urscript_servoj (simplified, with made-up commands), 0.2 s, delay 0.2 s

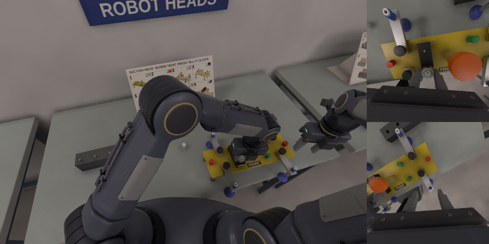R joints -17 6 -50 110 -15 56 -19, 329 -420 1066, 0 0 -100, -11 -99 0, 50. L joints -53 62 7 80 -21 57 74, 325 -219 981, 0 0 -100, 4 -100 0, 30. Torso joints 592. Base. Head 1 54. Camera 45 1 1596, 59 2 -81, 3 -100 0
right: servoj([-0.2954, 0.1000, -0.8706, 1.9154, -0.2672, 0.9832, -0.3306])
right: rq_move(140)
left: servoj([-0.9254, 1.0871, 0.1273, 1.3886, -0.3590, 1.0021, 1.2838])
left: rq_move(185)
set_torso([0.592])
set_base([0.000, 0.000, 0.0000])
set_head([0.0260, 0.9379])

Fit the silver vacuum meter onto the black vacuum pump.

right: servoj([-0.2984, 0.0959, -0.8699, 1.9156, -0.2713, 0.9863, -0.3266])
left: servoj([-0.9264, 1.0847, 0.1269, 1.3901, -0.3579, 1.0036, 1.2842])
left: rq_move(155)
